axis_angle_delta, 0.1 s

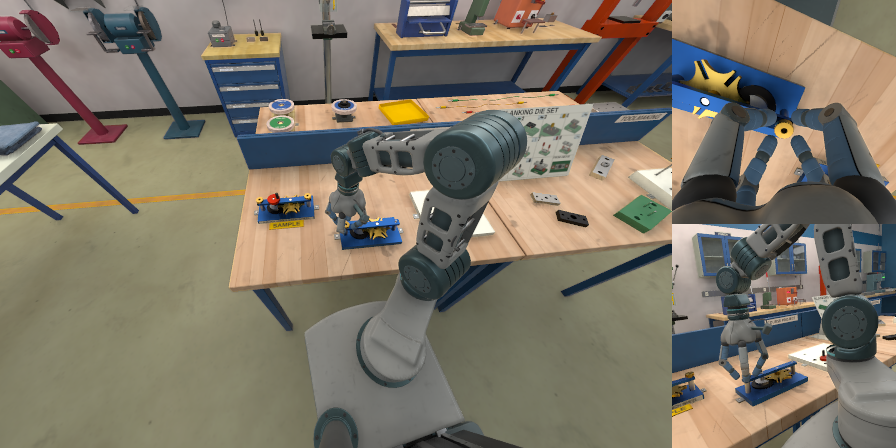R 440 -1 81, 0 0 -100, 55 84 0, 35, tips 0 -27 158, 27 0 158, 0 27 158, -27 0 158. Base. Camera 11 144 684, 58 -15 -80, -25 -97 0

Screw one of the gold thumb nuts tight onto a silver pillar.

position: 0.0 0.0 0.1; rotation: 0.00 0.00 1.00 26.0; gripper: 3.5; thumb: 0.0 0.1 -0.1; index: 0.0 0.0 0.0; middle: 0.0 0.0 0.0; ring: 0.1 0.0 0.0
base: 0.0 0.0 0.0
